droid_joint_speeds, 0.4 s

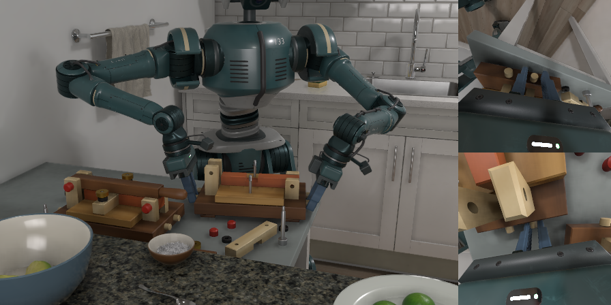R joints 75 75 -97 126 -100 61 -16, 354 -257 31, 9 24 -97, 91 -41 -2, 13. L joints 60 20 -66 80 80 -86 -61, 475 17 29, -16 -35 -92, 91 -41 0, 28. Torso joints 404. Base. Camera 1537 -494 543, -91 26 -31, 27 96 -1

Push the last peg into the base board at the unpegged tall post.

[0.01, 0.01, 0.00, 0.01, -0.01, 0.06, 0.02, 1.00, 0.02, 0.02, -0.01, 0.00, -0.02, -0.02, 0.00, 0.74, 0.000, 0.000, 0.000, 0.000]
